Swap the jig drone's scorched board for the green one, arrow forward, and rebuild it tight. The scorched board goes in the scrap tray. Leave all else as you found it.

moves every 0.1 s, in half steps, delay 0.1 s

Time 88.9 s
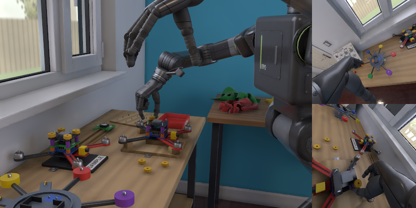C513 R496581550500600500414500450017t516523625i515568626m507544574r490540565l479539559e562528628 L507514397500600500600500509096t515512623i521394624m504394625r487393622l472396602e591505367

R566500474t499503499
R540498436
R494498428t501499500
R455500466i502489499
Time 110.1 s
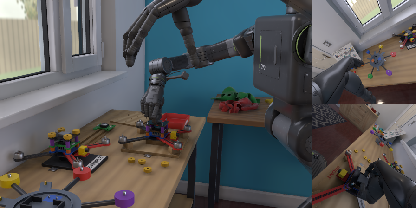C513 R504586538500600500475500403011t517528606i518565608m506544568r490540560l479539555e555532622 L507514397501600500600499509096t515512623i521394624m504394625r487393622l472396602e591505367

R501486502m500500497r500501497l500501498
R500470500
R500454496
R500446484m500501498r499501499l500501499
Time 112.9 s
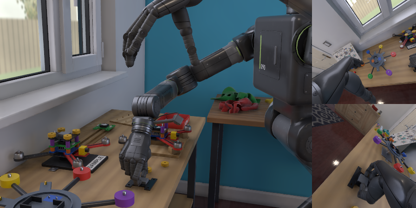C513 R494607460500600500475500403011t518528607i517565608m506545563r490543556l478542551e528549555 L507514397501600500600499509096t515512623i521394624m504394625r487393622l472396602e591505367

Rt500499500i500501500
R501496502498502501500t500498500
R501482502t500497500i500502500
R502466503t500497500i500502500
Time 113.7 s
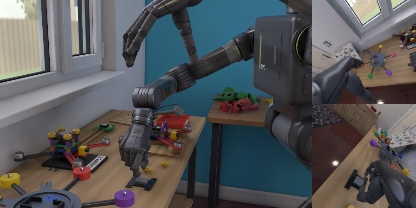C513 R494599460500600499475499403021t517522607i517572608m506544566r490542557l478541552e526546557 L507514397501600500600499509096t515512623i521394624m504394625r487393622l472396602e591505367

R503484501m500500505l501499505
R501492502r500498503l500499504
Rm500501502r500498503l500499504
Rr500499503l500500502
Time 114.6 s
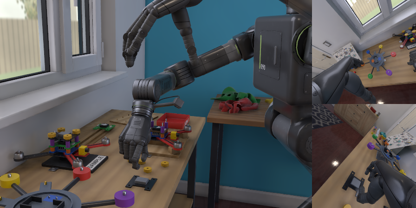C513 R494594460500600500475499403029t517517612i516579616m505543582r490539565l478539559e525544557 L507514397501600500600499509096t515512623i521394624m504394625r487393622l472396602e591505367

Rt498474507i507521505m501555535r500501501
Ri503509500m501543515
Ri503503499m501526502
hold
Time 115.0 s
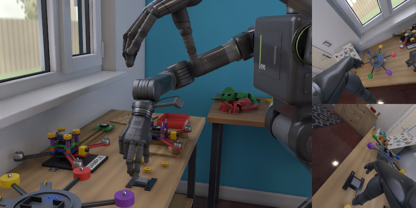C513 R494594460500600500475500403095t516490624i522605625m506595625r490540566l478539559e525544557 L507514396501600500600499509096t515512623i521394624m504394625r487393622l472396602e591505367

hold
hold
R502484503500502500500t500506501i501500500m500497500
R502468508500508500500t500511501i500495500m500492500
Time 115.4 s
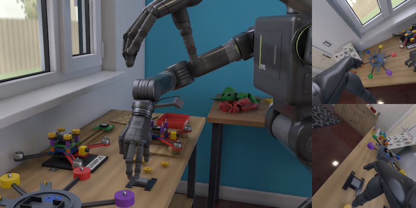C513 R494594460500600500474500403096t515489623i523602626m506606625r490540566l478539559e525544557 L507514396501600500600499509096t515512623i521394624m504394625r487393622l472396602e591505367

R503448521500514500500t499515501i500491500m500488500
R504438539500518500500t499512500i500494499m500488500
R506442568500520500500t500511500i500497498m500488500e494474566
R508456592500524500500t500512500i500494499m500488500
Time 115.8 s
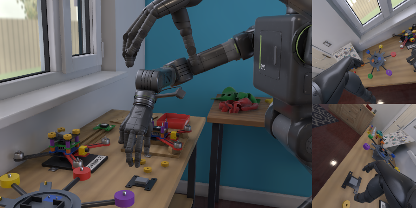C513 R494586464500600500467500406074t515504625i523592627m506594625r490540566l478539559e524541562 L507514396501600500600499509096t515512623i521394624m504394625r487393622l472396602e591505367

R509470610500526500500t500513500i500490500m500488500
R510478616502528499500t500511500i500489500m500488500
R511482618502528499500t500509500i500489500m500488500
R510482619500528500500t500508500i500489500m500489500
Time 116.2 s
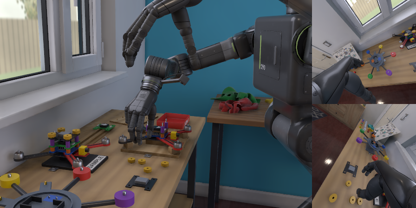C513 R496579486499600500449500414044t515519625i523581626m506576625r490540566l478539559e528539586 L507514397501600500600499509096t515512623i521394624m504394625r487393622l472396602e591505367

R510484619500526500500t500502500i500488500m500495500
R510484619502526499500t500503500i500494500m500497500e549478594
R510484619502528499500i500499500e554474591
R511484618500528500500t501507498i500498499m500496499r500500499l501500499e560472590
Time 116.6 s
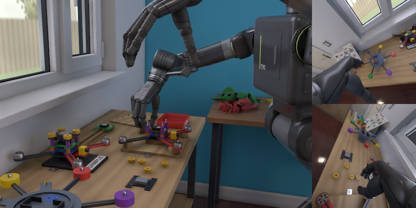C513 R497576507499600500435499424030t515524625i523569626m506569625r490540566l478539559e535537601 L507514397501600500600499509096t515512623i521394624m504394625r487393622l472396602e591505367

R510492616499526498500t500502499i500497499m500499499r499500500l501500500
R508494612499526498500t500499500i500498500m501500500
R509498601502524499500m500501501r500500501l500500501
R508500587502520499500
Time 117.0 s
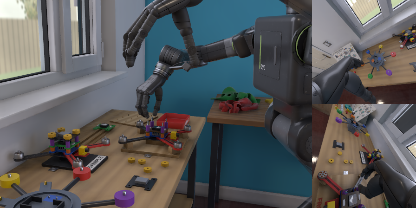C513 R499574532500600499421499439025t515527624i523567625m506567625r490540566l479539559e552530621 L507514397501600500600499509096t515512623i521394624m504394625r487393622l472396602e591505367

R505508570500516500500
R504518553500514500500
R503534530
R501546513502504499500
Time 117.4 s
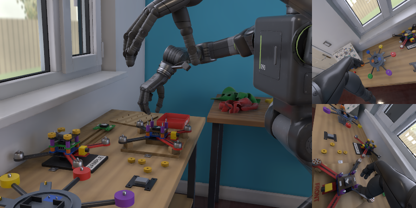C513 R500576545499600500415499447026t515526624i523567625m506567625r490540566l479539560e559528627 L507514397500600500600499509096t515512623i521394624m504394625r487393622l472396602e591505367

R499546503500502500500
R500538500500502500500
R500526500
R500516500
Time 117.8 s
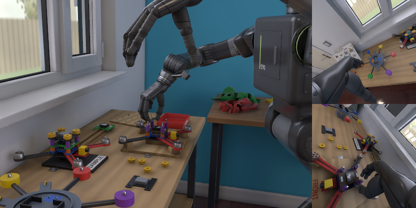C513 R500585546500600500414500449026t515526624i523567625m506567625r490540566l479539560e561531627 L507514397501600500600499509096t515512623i521394624m504394625r487393622l472396602e591505367

R500508500
hold
hold
hold
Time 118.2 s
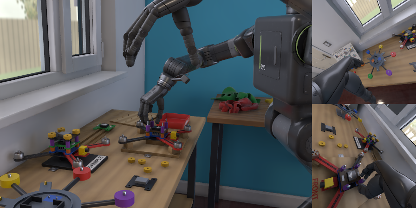C513 R500587546500600500414500449026t515526624i523567625m506567625r490540566l479539560e561532627 L507514397501600500600499509096t515512623i521394624m504394625r487393622l472396602e591505367

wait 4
Rt500505500i500495500m500495500
hold
Ri500494500m500495500
Rt500504500i500494500m500495500
Ri500494500m500495500
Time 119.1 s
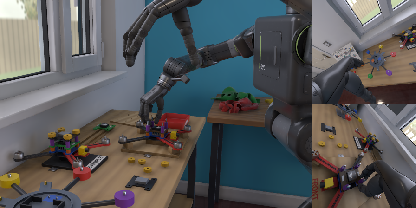C513 R500587546500600500414500449014t515532624i523560626m506561626r490540566l479539560e561532627 L507514397501600500600499509096t515512623i521394624m504394625r487393622l472396602e591505367

R500500500t500504500i500494500m500494500
Rt500504500i500494500m500494500
Rt500504500i500499499m500494499
Rt500502499i500497499m500499499
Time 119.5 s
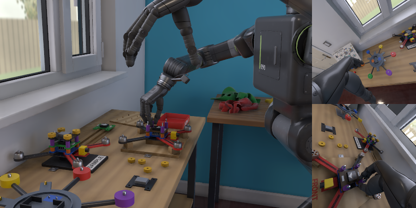C513 R500587546500600500414500449005t515534625i524555626m506555626r490540566l479539560e561532626 L507514397501600500600499509096t515512623i521394624m504394625r487393622l472396602e591505367

Rt500507498i499495498m500498498r500500498l500500498
Rt501509497i499494498m500497498r500500497
Rm500496498r500500497l501500497
R501488502t501509497i499494498m500495498r500500497
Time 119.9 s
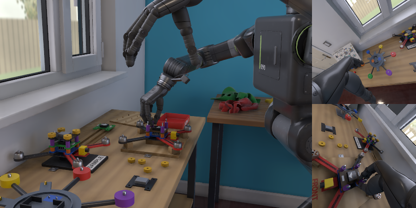C513 R500587546500600500414500449004t515536624i524554625m506555625r490540564l479539558e561532626 L507514397501600500600499509096t515512623i521394624m504394625r487393622l472396602e591505367

R501472502r500500497l501501497
R500454500r500500497
R500442500i498494498r500500497l500500498
R503444489500496500500t502509497r500501497l500500498e488478500
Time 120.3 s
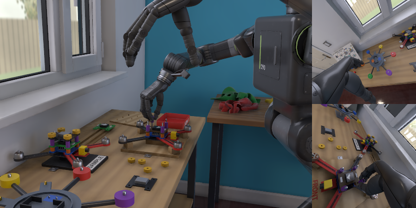C513 R500580546500600500414500450003t515536624i524554626m506555625r490540560l479540554e560529627 L507514397501600500600499509096t515512623i521394624m504394625r487393622l472396602e591505367

R504458470500490500500t502510497l500500498
R508478440500482500500m499495498r500501498l500501498
R510492407499474498500
R513500385500468500500t502511497r499501498l500501499
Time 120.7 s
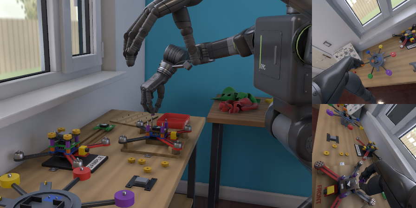C513 R501574538500600500418500442003t515536624i524554626m506555625r490541558l479541552e556529625 L507514397500600500600499509096t515512623i521394624m504394625r487393622l472396602e591505367

R514504370500464500500i498493498l500501499
R515510368500464500500m500495497r500501499e423528408
R514514366500462500500e428524401
R517520371500464500500t502512496i498492497m500494497r500501500e438524399
